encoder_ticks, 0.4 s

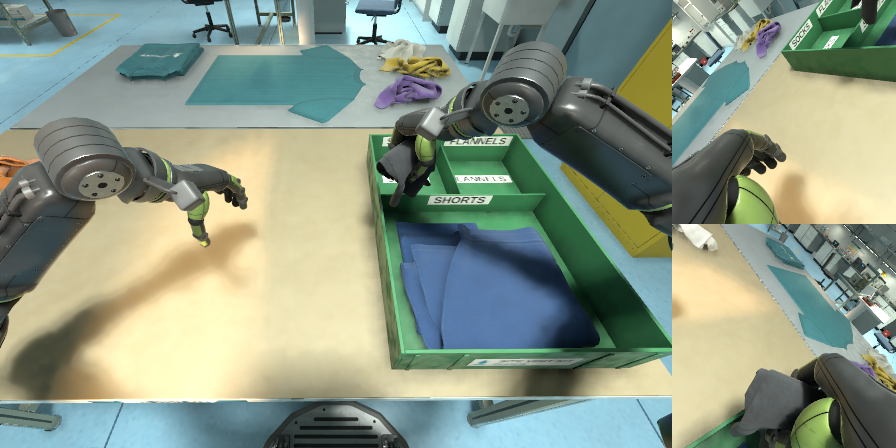R joints 78 46 -61 113 68 -77 33, 500 -124 1010, 6 4 -100, 86 51 7, 18, tips 15 29 124, 21 62 125, 4 62 125, -13 57 122, -27 58 109. L joints 45 51 -29 130 61 -93 30, 421 198 959, -1 0 -100, -91 41 1, 80, tips 15 1 124, 20 -94 125, 4 -94 125, -13 -95 122, -27 -95 107. Torso joints 369. Base. Head 0 50. Camera 99 0 1334, 64 0 -77, 0 -100 0
2938,2572,1351,3331,2820,1175,2418,18,15,29,124,21,62,125,4,62,125,-13,57,122,-27,58,109,2562,2628,1721,3527,2741,986,2393,80,15,1,124,20,-94,125,4,-94,125,-13,-95,122,-27,-95,107,369,0,0,2048,2049,2616

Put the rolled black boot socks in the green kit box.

2934,2562,1348,3287,2812,1192,2389,15,15,30,124,21,61,125,4,61,125,-13,56,122,-27,59,109,2562,2628,1721,3526,2741,987,2392,80,15,0,124,20,-94,125,4,-94,125,-13,-95,122,-27,-96,107,369,0,0,2048,2048,2617
